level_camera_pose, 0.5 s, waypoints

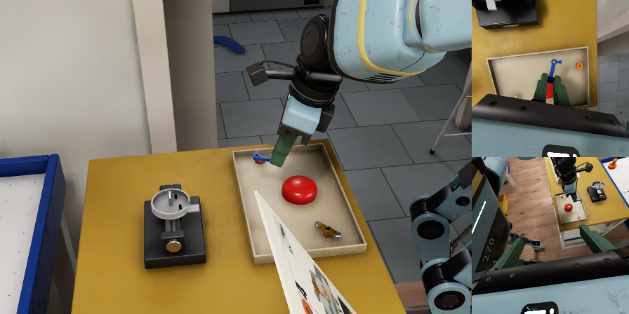R 179 294 1051, 9 65 -75, -99 -2 -13, 110. L 61 550 726, -32 95 7, 21 0 98, 13. Base. Camera 1488, -1 61 79, 100 1 0
R545573513509565425401498487110 L515638432468595507521500598013 B500500500

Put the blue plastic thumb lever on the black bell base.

L489627408467594496488500599009
